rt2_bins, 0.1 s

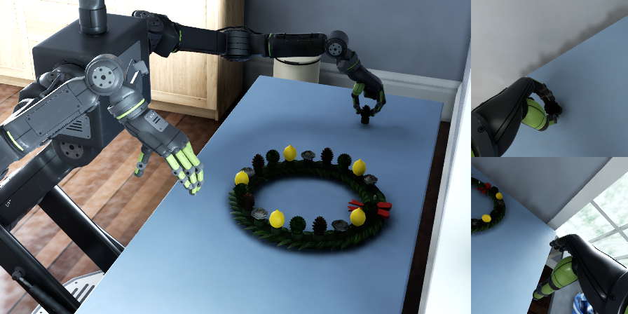R 382 -411 1076, 0 0 -100, 100 0 0, 96, tips 15 -12 123, 21 106 124, 4 106 125, -13 107 122, -28 104 102. L 624 504 830, 0 -2 -100, -98 -20 0, 26, tips 15 -25 124, 24 -65 125, 6 -67 125, -10 -40 62, -21 -39 56. Base. Camera 847 -1455 1775, -26 83 -50, 95 31 2

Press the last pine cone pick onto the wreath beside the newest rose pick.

0 128 128 128 128 128 128 0 128 128 128 128 128 128 128 128 128 128 128 128 128 128 128 128 128 134 128 128 128 226 128 128 128 128 128 128 128 128 128 128 128 127 127 128 128 128 128 128
